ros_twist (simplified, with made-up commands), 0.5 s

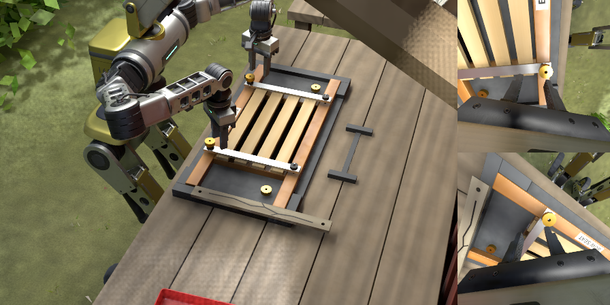R 339 -191 956, 0 0 -100, -72 70 0, 43. L 330 175 954, -1 0 -100, -95 30 1, 43. Base. Camera 874 -1475 2130, -28 70 -66, 93 36 -1

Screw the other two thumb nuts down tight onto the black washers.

right_twist: {linear: {x: 0.132, y: -0.055, z: 0.001}, angular: {x: 0.00, y: 0.00, z: 1.87}}
right_gripper: {position: 0.043}
left_twist: {linear: {x: 0.146, y: 0.062, z: 0.002}, angular: {x: 0.00, y: -0.01, z: 1.55}}
left_gripper: {position: 0.043}
cmd_vel: {linear: {x: 0.000, y: 0.000}, angular: {z: 0.000}}
